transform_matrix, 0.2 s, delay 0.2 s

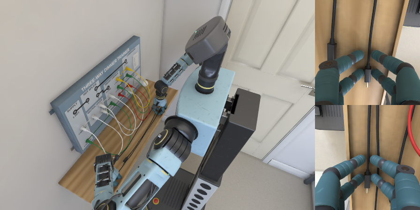R 325 -256 16, 0 3 -100, 100 5 0, 6, tips 19 -11 131, 19 12 131, -19 13 131, -19 -13 131. L 337 286 15, 0 -3 -100, -100 -7 0, 11, tips 18 14 131, 19 -14 131, -19 -14 131, -19 15 131. Base. Camera 2 545 1016, 26 -62 -74, -90 -43 5
right matrix: -0.050 0.999 -0.003 0.325 0.998 0.050 0.030 -0.256 0.031 -0.002 -1.000 0.016; gripper: 0.006; thumb: 0.019 -0.011 0.131; index: 0.019 0.012 0.131; middle: -0.019 0.013 0.131; ring: -0.019 -0.013 0.131
left matrix: 0.066 -0.998 0.003 0.337 -0.997 -0.067 -0.031 0.286 0.031 -0.001 -1.000 0.015; gripper: 0.011; thumb: 0.018 0.014 0.131; index: 0.019 -0.014 0.131; middle: -0.019 -0.014 0.131; ring: -0.019 0.015 0.131
base: 0.000 0.000 0.000

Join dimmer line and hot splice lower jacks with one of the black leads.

right matrix: -0.051 0.999 -0.005 0.325 0.998 0.051 0.033 -0.256 0.033 -0.003 -0.999 0.014; gripper: 0.000; thumb: 0.019 -0.003 0.131; index: 0.019 0.006 0.131; middle: -0.019 0.013 0.130; ring: -0.019 -0.012 0.131
left matrix: 0.065 -0.998 0.003 0.337 -0.997 -0.065 -0.034 0.286 0.034 0.000 -0.999 0.014; gripper: 0.000; thumb: 0.018 0.004 0.131; index: 0.019 -0.006 0.131; ring: -0.019 0.013 0.131
